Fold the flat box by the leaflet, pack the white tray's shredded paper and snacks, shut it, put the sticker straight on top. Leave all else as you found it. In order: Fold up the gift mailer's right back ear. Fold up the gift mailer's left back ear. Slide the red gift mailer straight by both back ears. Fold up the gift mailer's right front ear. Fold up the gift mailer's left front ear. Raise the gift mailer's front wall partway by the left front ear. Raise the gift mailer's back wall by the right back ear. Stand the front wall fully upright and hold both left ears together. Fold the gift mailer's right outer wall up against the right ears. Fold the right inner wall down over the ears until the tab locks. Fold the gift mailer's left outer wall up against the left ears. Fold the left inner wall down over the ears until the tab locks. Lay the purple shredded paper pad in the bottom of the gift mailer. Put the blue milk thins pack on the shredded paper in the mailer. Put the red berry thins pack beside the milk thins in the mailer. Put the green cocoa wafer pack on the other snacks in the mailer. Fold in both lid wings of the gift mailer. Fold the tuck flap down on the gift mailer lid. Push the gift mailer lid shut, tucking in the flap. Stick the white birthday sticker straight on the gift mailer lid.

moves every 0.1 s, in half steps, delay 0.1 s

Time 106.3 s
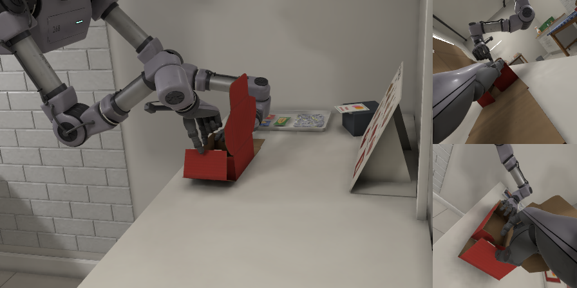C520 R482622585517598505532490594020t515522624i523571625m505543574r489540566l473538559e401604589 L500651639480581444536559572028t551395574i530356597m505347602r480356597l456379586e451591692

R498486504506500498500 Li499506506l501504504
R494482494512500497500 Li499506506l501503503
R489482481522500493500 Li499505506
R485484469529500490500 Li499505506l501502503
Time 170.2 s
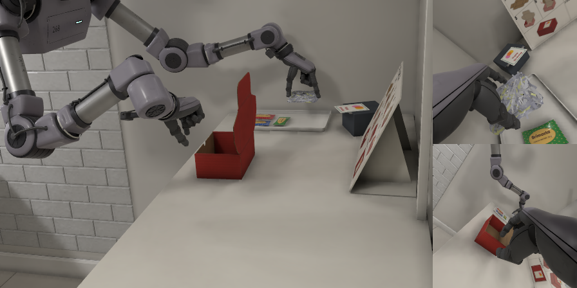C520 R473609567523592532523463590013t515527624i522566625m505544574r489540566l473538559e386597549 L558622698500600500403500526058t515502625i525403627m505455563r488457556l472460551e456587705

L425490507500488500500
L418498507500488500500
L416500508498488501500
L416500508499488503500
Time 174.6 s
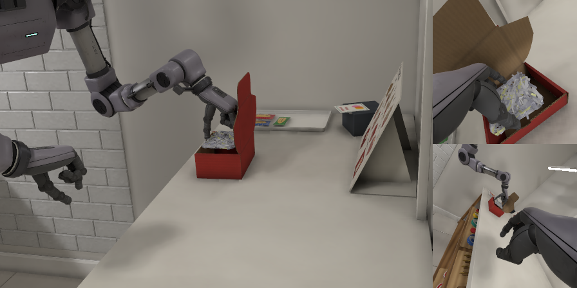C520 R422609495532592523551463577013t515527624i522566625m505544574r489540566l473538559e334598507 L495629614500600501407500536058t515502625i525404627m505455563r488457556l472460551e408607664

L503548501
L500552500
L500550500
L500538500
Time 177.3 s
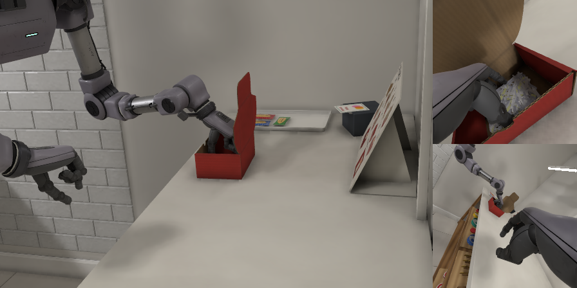C520 R422609496532592523551463577013t515527624i522566625m505544574r489540566l473538559e334597507 L496645614500600500406500535056t514501625i525405627m505455563r488458556l472460551e403608662

L500502500t501501500i500499500m500501501
hold
Lt500501500
Lt500501500i500499500
Li500499500
Li500500499
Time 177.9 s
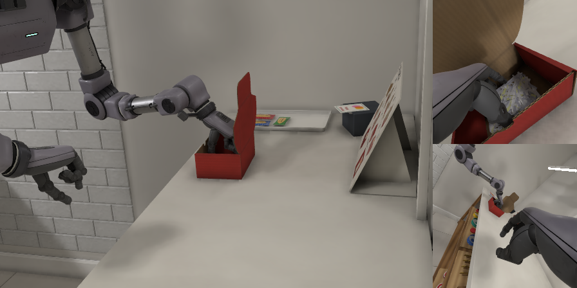C520 R422609496532592523551463577013t515527624i522566625m505544574r489540566l473538559e334597507 L496645614500600500406500535060t514504625i525403627m505456564r488458557l472460551e403608662

L500498500i500501500
L500496500
L500488500
L500482500
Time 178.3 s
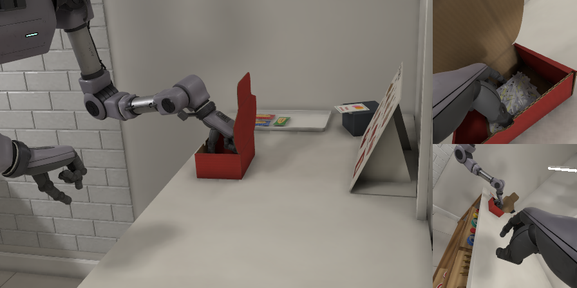C520 R422609496532592523551463577013t515527624i522566625m505544574r489540566l473538559e334598507 L496644614500600500406500535060t514505625i525403627m505456564r488458557l472460551e403608662

L500486500
hold
hold
hold
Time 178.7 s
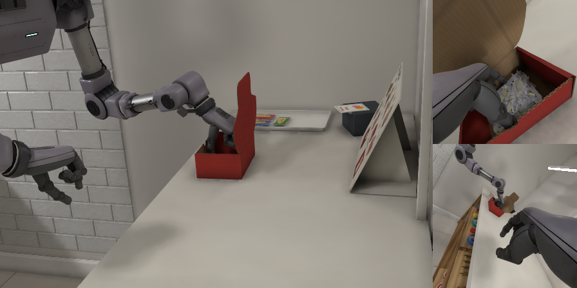C520 R422609496532592523551463577013t515527624i522566625m505544574r489540566l473538559e334597507 L496642614500600500406500535060t514505625i525403627m505456564r488458557l472460551e404608662

L500474500
L500446500
L503430501
L499430503
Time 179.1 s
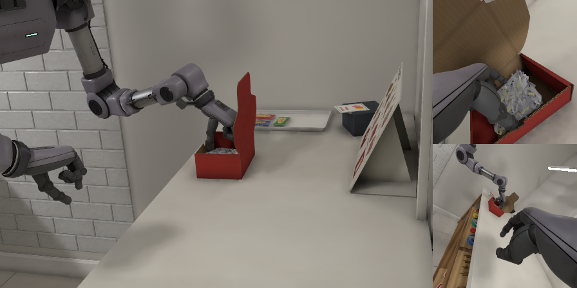C520 R422609496532592523551463577013t515527624i522566625m505544574r489540566l473538559e334597507 L496635614500600500406500535060t514505625i525403627m505456564r488458557l472460551e405608663

L496434515500494500500
L491442533500486500500
L486460555500478500500
L483474572500472500500
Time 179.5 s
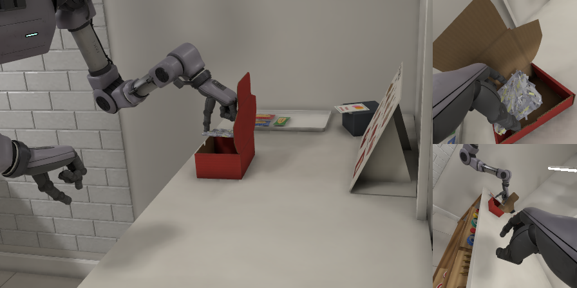C520 R422609495532592523551463577013t515527624i522566625m505544574r489540566l473538559e334597507 L495622619501600500404501529060t514505625i525403627m505456564r488458557l472460551e410606668

L480480578501468502500
L481484573499470503500
L488490544498482501500
hold
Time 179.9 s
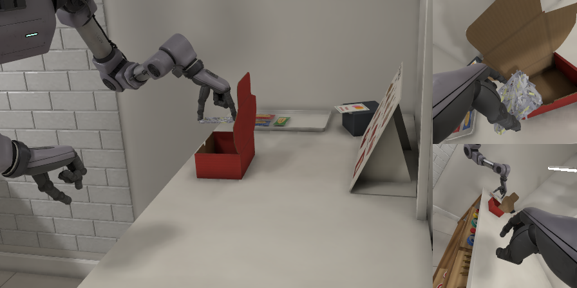C520 R422609496532592523551463577013t515527624i522566625m505544574r489540566l473538559e334597507 L491618634500600500400500508060t514505625i525403627m505456564r488458557l472460551e411595691

L499500498500498500500
hold
hold
hold
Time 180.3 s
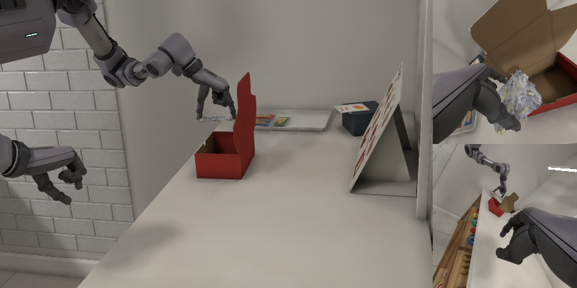C520 R422609495532592523551463577013t515527624i522566625m505544574r489540566l473538559e334597507 L490617635500600500400500506060t514505625i525403627m505456564r488458557l472460551e412592695

hold
hold
Lt500501500i500498500
Lt500503499i500496499m500500503r500501501l500500501
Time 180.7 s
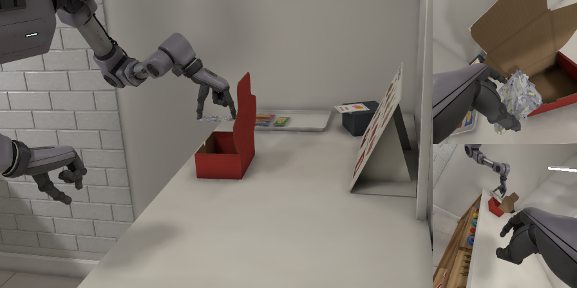C520 R422609496532592523551463577013t515527624i522566625m505544574r489540566l473538559e334597507 L490617635500600500400500506060t514505625i525403627m505456564r488458557l472460551e412592695

Lt501506499i501494499m500500506r500502504l500501503
Lt501506498i501494498m500501509r500501505l501502505
Lm500501507r500501506l501502506
Lt500503499r500501506l500501506
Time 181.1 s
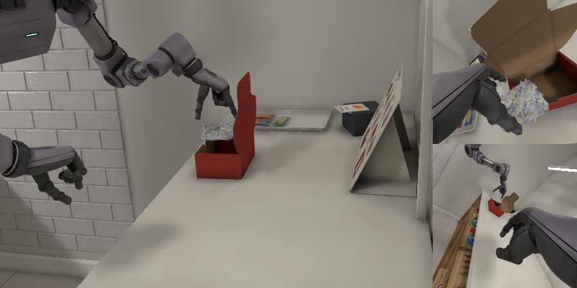C520 R422609496532592523551463577013t515527624i522566625m505544574r489540566l473538559e334597507 L491617635500600500400500506068t515511623i526398626m505457572r489459562l473462556e412592695

Lm500500502
Lt500501500r500500502
hold
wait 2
L505504511500486500500t500493502i500499500
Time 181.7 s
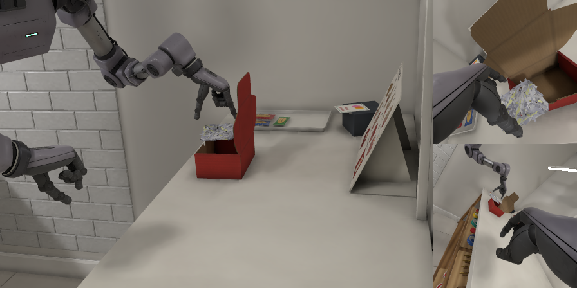C520 R422609496532592523551463577013t515527624i522566625m505544574r489540566l473538559e334597507 L491617635500600500400500506069t515513623i525399626m505457574r489460566l473462560e412592695

L510508522500472500500t500490502i500503500
L513510527500464500500t500488501i499506500
L512510526500464500500t500488499i499509500
L512510526502466499500t500490495i499510498
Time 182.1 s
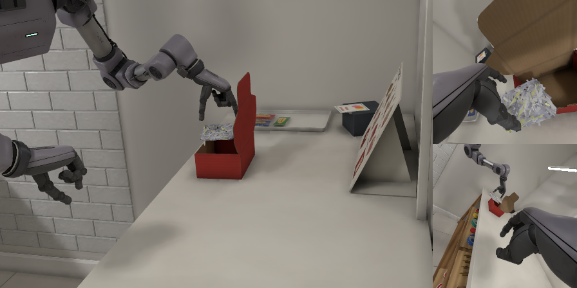C520 R422609496532592523551463577013t515527624i522566625m505544574r489540566l473538559e334597507 L493619639500600500401500486055t515501625i525404626m505457574r489460566l473462560e411595691

L512512526502466499500t500492493i499510493
L513512527500464500500t500496493i500506495
L513510527500464500500t500498495i500503494
L513508527500466500500t500497500i500503500l500500499
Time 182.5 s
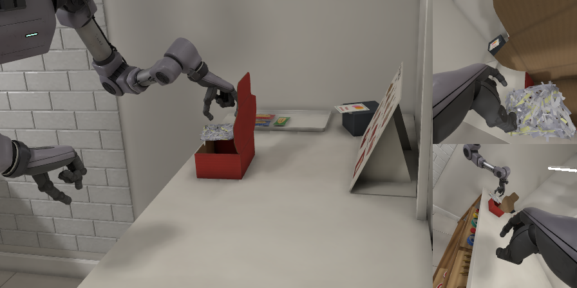C520 R422609495532592523551463577013t515527624i522566625m505544574r489540566l473538559e334598507 L495621644500600500407500464040t515491618i524415621m505457574r489460566l473462560e412597687

L512512528501466502500t500491500i499509499m500500497r500500497l500500498
L516514535503466501500t500498500i500501500m500499500r500500499l500501500
L520516542502466499500t500496498i500504498m500500499r500500499l500500499
L524522554500466500500t500493498i499507498m500500497r500499498l500500498
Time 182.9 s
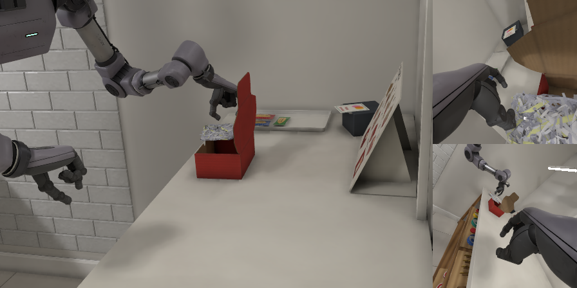C520 R422609495532592523551463577013t515527624i522566625m505544574r489540566l473538559e334598507 L498624650500600500419500442031t515485617i524421619m505457573r489460564l473462559e415598685

L529526565500466500500t500491498i499509498r500500497
L533530574500468500500t500507500i501494499m500500502r500500502l500500502
L535532582500466500500t500510501
L538526585502466499500l500500502
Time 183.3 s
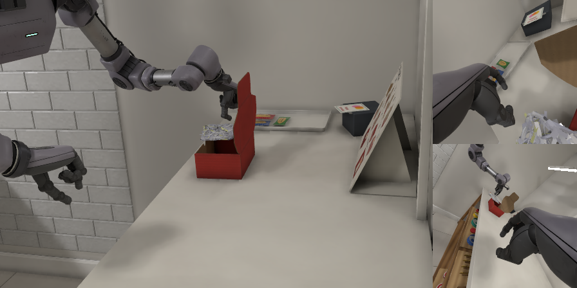C520 R422609495532592523551463577013t515527624i522566625m505544574r489540566l473538559e334597507 L504629664500600500436500424024t515481615i523426617m505457571r489460563l473462557e420592691

L539520587502468499500r500500501
L539512587500468500500
L539506592500466500500
L541500590502466499500
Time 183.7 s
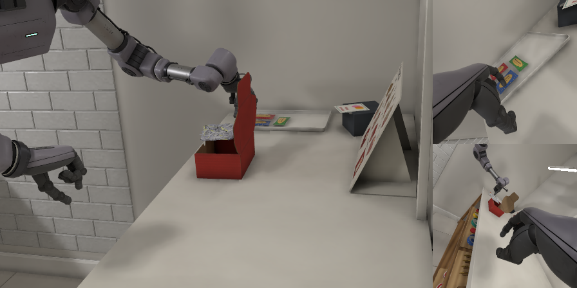C520 R422609495532592523551463577013t515527624i522566625m505544574r489540566l473538559e334597507 L512634682500600500456500410038t515490616i524417617m505457574r489460566l473462559e427584697

L538500585502466499500
L523498552500480500500
L508500519
L500502500502500499500
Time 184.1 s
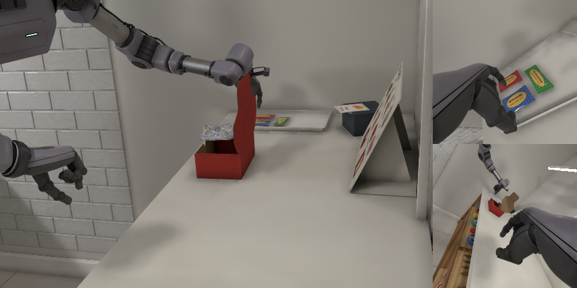C520 R422609496532592523551463577013t515527624i522566625m505544574r489540566l473538559e334597507 L520634699500600499477499403038t515490616i524417617m505457574r489460566l473462559e434579697

hold
hold
L485490474500514500500t500502502i500498502
L470484448500528500500t499505507i500495507
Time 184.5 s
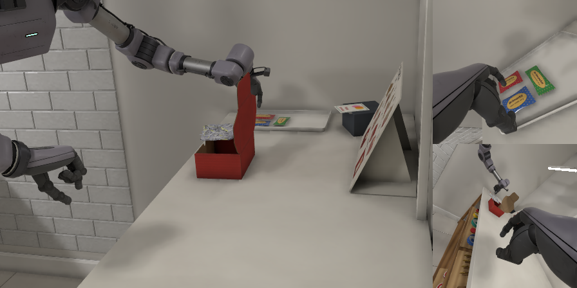C520 R422609496532592523551463577013t515527624i522566625m505544574r489540566l473538559e334597507 L520634698500600500476500403038t515490616i524417617m505457574r489460566l473462559e433579698

L461482437501536502500t500507508i501493508
L461482437500536500500t500510506i501491506
L463480438498536501500t501510502i501490502
L466480438498536501500t500509500i501490500
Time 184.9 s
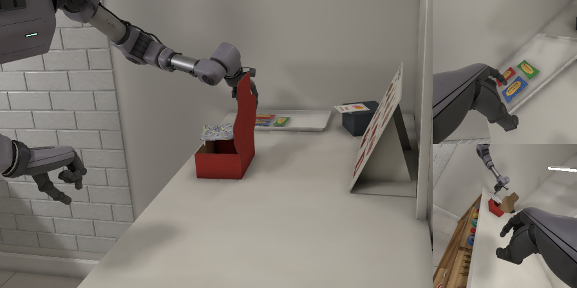C520 R422609495532592523551463577013t515527624i522566625m505544574r489540566l473538559e334597507 L513630687501600501455501410050t515498624i525408625m505457574r489460566l473462559e428576704

L468480437498536501500t500509499i501490499
L468480437498534501500t500508498
L472480439500534500500t500505499
L473478438500536500500
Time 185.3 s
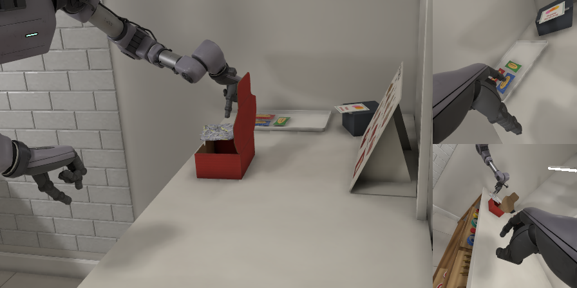C520 R422609496532592523551463577013t515527624i522566625m505544574r489540566l473538559e334597507 L505626674500600500434500425069t515510624i526395625m505457574r489460566l473462559e425573708

L476478439498536501500
L476478439498534501500
L478482442500534500500
L480486444500534500500
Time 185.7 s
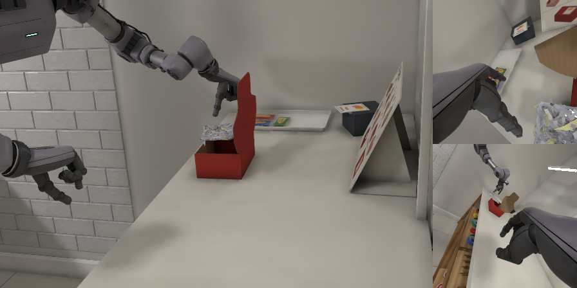C520 R422609496532592523551463577013t515527624i522566625m505544574r489540566l473538559e334597507 L500621661500600500417500445071t515512623i526395625m505457574r489460566l473462559e422576707

L481490446498534501500
L485492448498534501500
L487496451500536500500
L488500453500534500500
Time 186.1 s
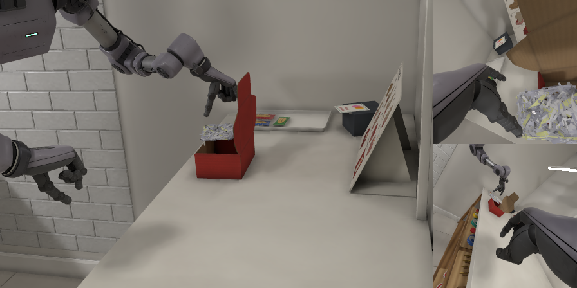C520 R422609496532592523551463577013t515527624i522566625m505544574r489540566l473538559e334598507 L496619649500600500405500468071t515512623i526395625m505457574r489460566l473462559e417584702

L486502454500534500500
L488502453500536500500
L489502454500534500500
L490502459498532501500
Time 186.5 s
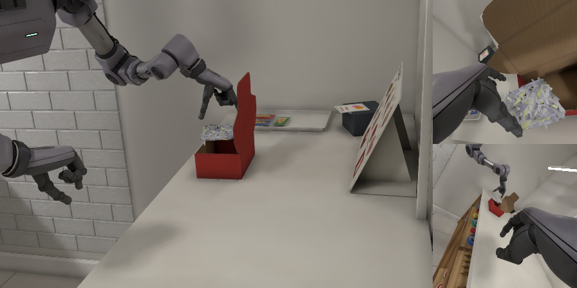C520 R422609496532592523551463577013t515527624i522566625m505544574r489540566l473538559e334598507 L493619639500600501400500493071t515512623i526395625m505457574r489460566l473462559e413591695

L494502473498520501500
hold
hold
hold
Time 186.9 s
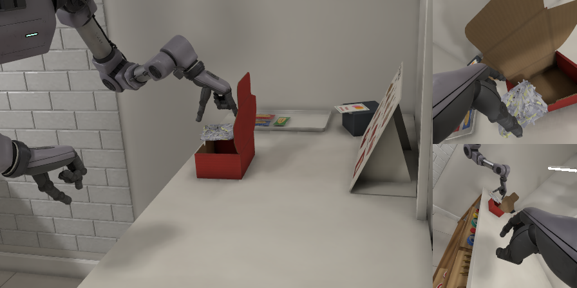C520 R422609496532592523551463577013t515527624i522566625m505544574r489540566l473538559e334598507 L492619633500600500400500509071t515512623i526395625m505457574r489460566l473462559e411595691

hold
L496526501
L493552500
L492552498
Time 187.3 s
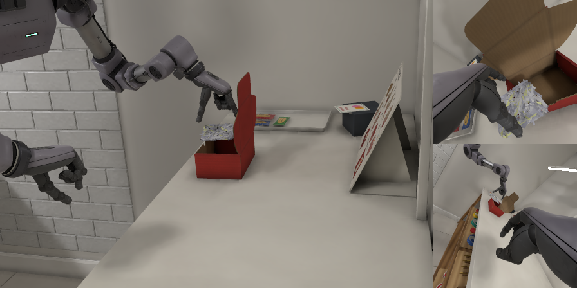C520 R422609496532592523551463577013t515527624i522566625m505544574r489540566l473538559e334597507 L492621634500600500400500508071t515512623i526395625m505457574r489460566l473462559e410595691

L497532499
L503514501
hold
hold
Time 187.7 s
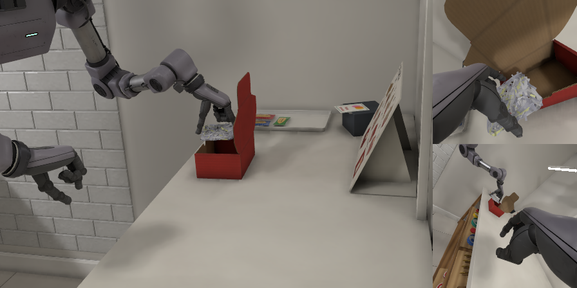C520 R422609496532592523551463577013t515527624i522566625m505544574r489540566l473538559e334597507 L491629634500600500400500508071t515512623i526395625m505457574r489460566l473462559e405599687

hold
Lt500495501i499506501
Lt500494501i499507501
Lt500493501i499507501
Lt500495501i499505500
